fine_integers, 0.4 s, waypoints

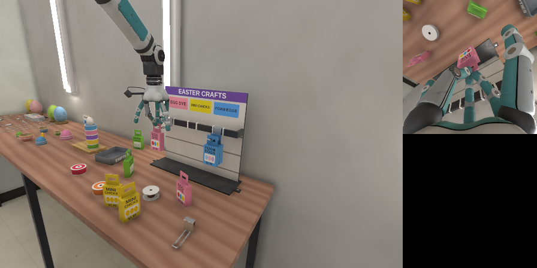R 644 177 232, 4 1 -100, 99 12 4, 0, tips 0 -6 146, 89 -29 145, 5 7 147, -6 7 147, -88 -29 145. Base. Camera 176 -453 422, 73 61 -29, 65 -76 4
64436,17699,23172,20611,23355,486,0,0,-601,14637,8862,-2932,14541,548,668,14684,-628,679,14737,-8848,-2898,14487,0,0,0

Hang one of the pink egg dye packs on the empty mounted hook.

64895,17860,22929,20805,23781,-335,0,-200,599,13836,8850,-2937,14548,-452,-732,13583,311,-342,13885,-8855,-2912,14479,-30,-22,0
